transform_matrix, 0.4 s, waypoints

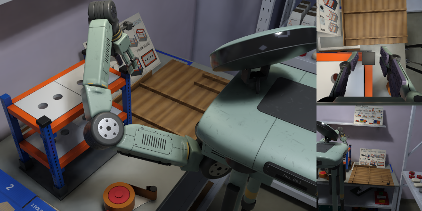R 641 -95 371, -2 -38 -93, -100 6 -1, 50. Base. Camera -35 729 1043, 42 -65 -63, -83 -56 2
matrix: -0.059 -0.998 -0.018 0.641 -0.924 0.061 -0.377 -0.095 0.377 -0.006 -0.926 0.371; gripper: 0.050
base: 0.000 0.000 0.000

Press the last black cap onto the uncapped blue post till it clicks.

matrix: -0.197 -0.978 -0.075 0.584 -0.896 0.210 -0.392 -0.224 0.399 -0.010 -0.917 0.365
